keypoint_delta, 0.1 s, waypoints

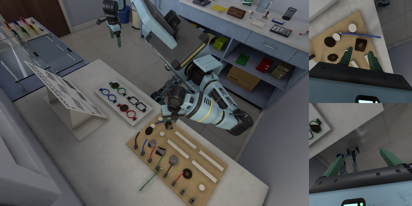R -227 589 960, 0 100 0, -52 0 86, 110. L 128 714 423, 0 100 0, 99 0 15, 47. Base. Camera 793, 5 80 60, 100 -6 0

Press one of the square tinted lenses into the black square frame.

R499500500 L502500497500500499500500499 B500500500
